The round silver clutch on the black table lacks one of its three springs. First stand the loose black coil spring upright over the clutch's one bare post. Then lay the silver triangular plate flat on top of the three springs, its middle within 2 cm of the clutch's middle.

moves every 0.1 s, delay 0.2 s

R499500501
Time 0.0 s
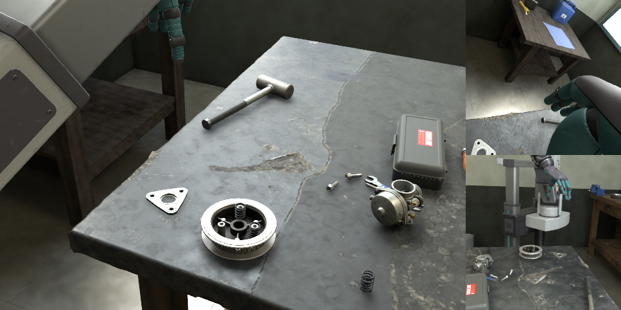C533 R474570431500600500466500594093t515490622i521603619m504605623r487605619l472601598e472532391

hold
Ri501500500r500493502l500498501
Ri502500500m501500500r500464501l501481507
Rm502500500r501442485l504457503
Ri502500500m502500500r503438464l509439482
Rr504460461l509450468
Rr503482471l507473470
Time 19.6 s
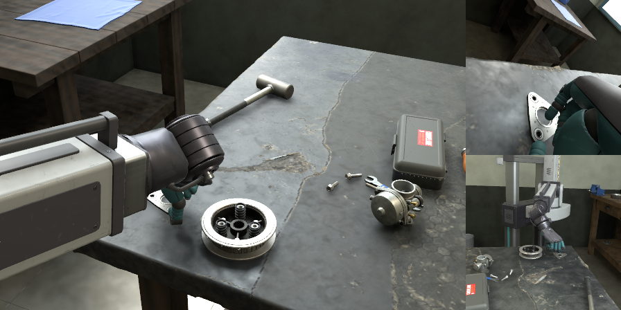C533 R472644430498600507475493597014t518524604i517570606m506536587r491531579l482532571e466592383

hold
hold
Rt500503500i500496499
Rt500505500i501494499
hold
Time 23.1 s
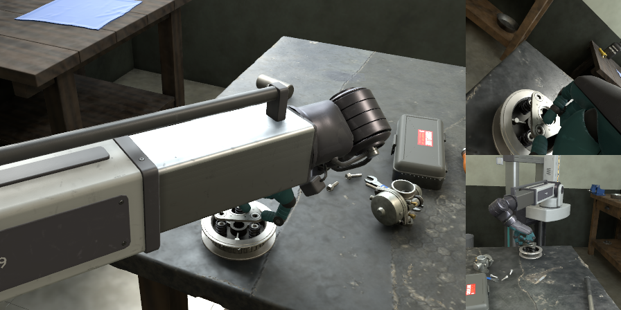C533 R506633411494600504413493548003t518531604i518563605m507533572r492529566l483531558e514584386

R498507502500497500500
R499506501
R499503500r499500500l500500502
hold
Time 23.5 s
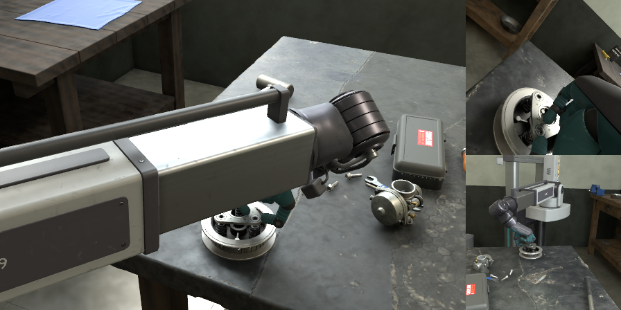C533 R506635411493600503411493546003t518530604i518563605m507533576r492530568l483531560e514586387

R499500501
hold
hold
Rt500501499i501497499
Rt501500500i500500501r500500499l500500499
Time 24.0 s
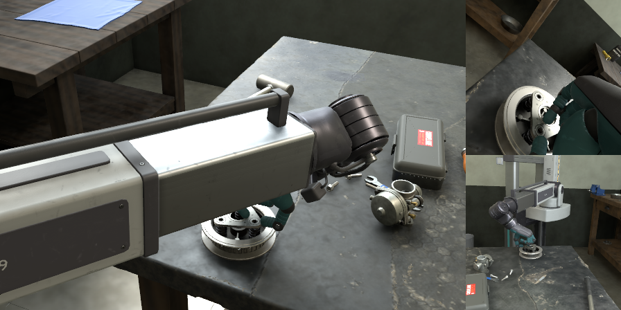C533 R506636411493600503411493546003t518530604i518563605m507533576r492530569l483531561e514586387

Rt500499500i500501500r500500499l500500499
Rr501500500l501500500
Rt499498500i499503500m500500501r500500501l500500502
Rt499495500i499506500m500501503r500500504l500500504
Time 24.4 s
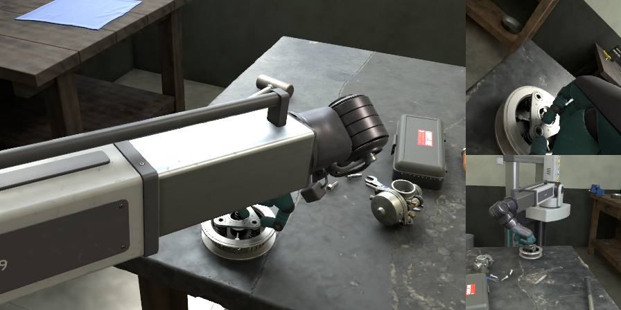C533 R506636411493600503411493546003t518530604i518564605m507533576r492530569l482531560e514586387

Rt499494500i499507500m500502505r499501506l500500505
Rt500496500m500502506r499501506l500500505
Rm500503505r500501503l500500504
Rm500501503r500501503l500501502
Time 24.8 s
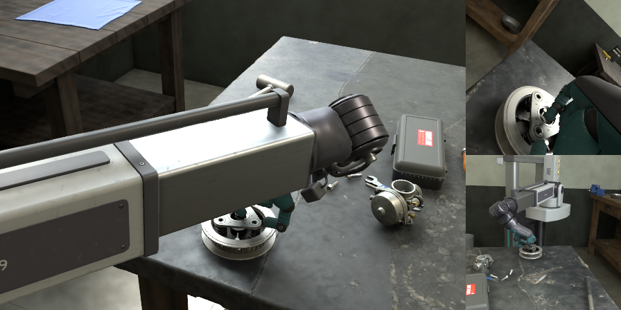C533 R506636411493600503411492546012t517525604i517570605m507534579r492530574l482531564e514586387

R499497500m500501503l500501502
R499494500l500501502
R499489501m500501502l500501503
R499485501m499501502
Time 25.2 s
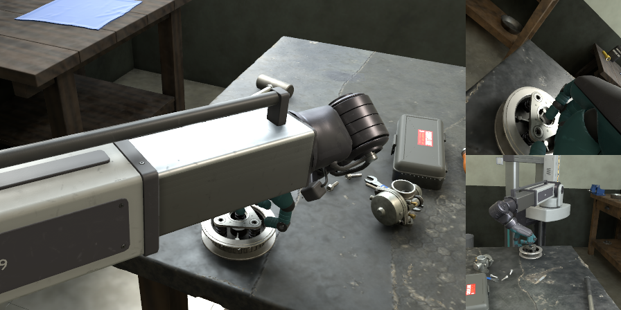C533 R506635411493600503411493546015t517524604i517572605m507536584r491531577l482531568e514586387

R499479501l500501502
R500471501m500500502
R500468500m500500501
R499470500
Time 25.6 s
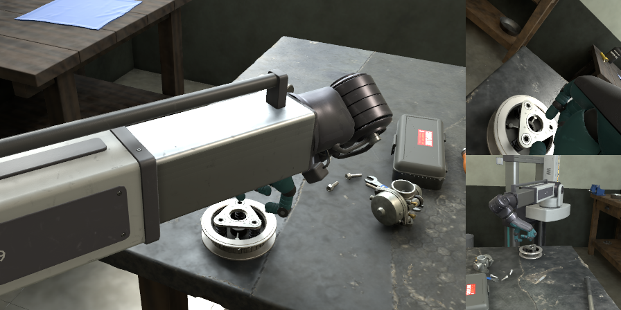C533 R506627411493600503411493546015t517524604i517572605m506536586r491531578l482532570e514580387

R499475501
R499483501
R499490501
R499496501
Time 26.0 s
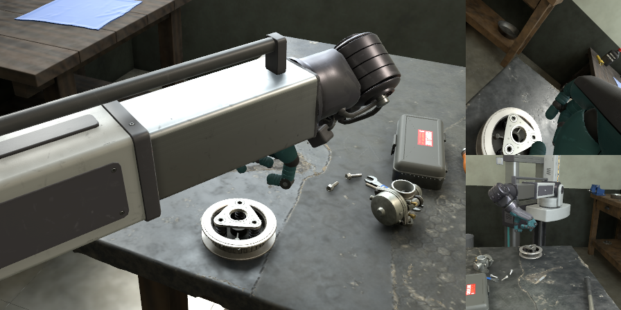C533 R506615411494600503411493546015t517524604i517572605m506536587r491531578l482532570e514569387

hold
hold
hold
hold
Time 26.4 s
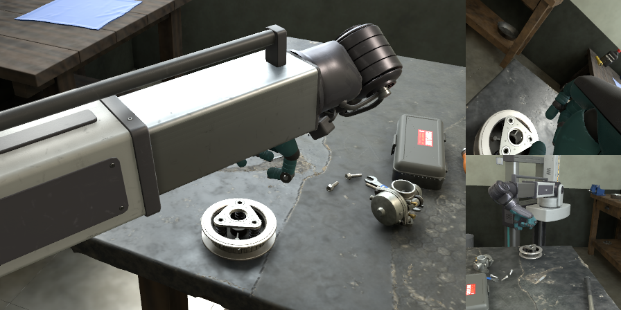C533 R506613411493600503411493546015t517524604i517572605m506536587r491531578l482532570e514567387

hold
hold
hold
hold
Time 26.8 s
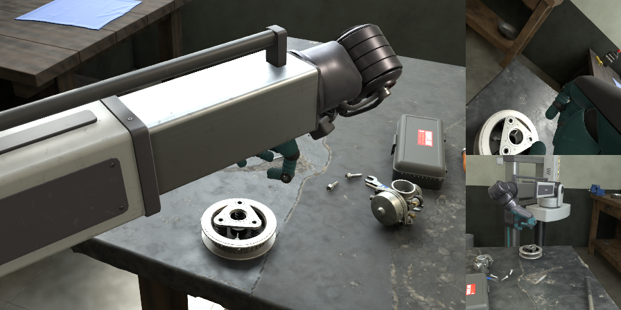C533 R506613411493600503411493546015t517524604i517572605m506536587r491531578l482532570e514567387

hold
hold
hold
hold
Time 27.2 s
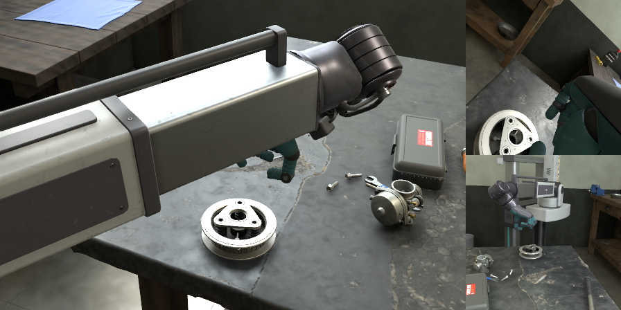C533 R506613411493600503411493546015t517524604i517572605m506536587r491531578l482532570e514567387

done
